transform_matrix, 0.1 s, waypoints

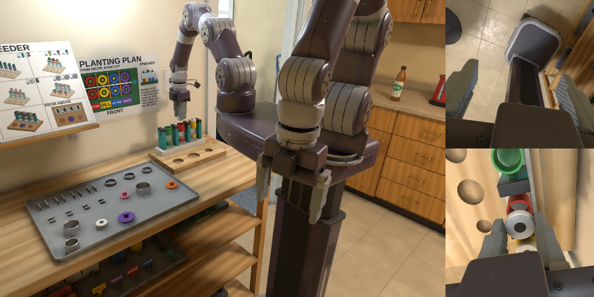R 16 -642 1070, 0 -1 -100, 11 -99 1, 34. L 278 256 1214, -1 0 -100, 29 -96 0, 94. Base. Camera 651 559 1538, -54 -73 -42, -81 58 3
right matrix: 0.993 0.115 -0.001 0.016 0.115 -0.993 -0.006 -0.642 -0.002 0.005 -1.000 1.070; gripper: 0.034
left matrix: 0.956 0.293 -0.005 0.278 0.293 -0.956 0.001 0.256 -0.005 -0.002 -1.000 1.214; gripper: 0.094
base: 0.000 0.000 0.000

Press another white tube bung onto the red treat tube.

right matrix: 0.992 0.126 0.003 0.015 0.126 -0.992 -0.007 -0.642 0.002 0.007 -1.000 1.045; gripper: 0.000
left matrix: 0.956 0.293 -0.006 0.278 0.293 -0.956 -0.001 0.255 -0.006 -0.001 -1.000 1.214
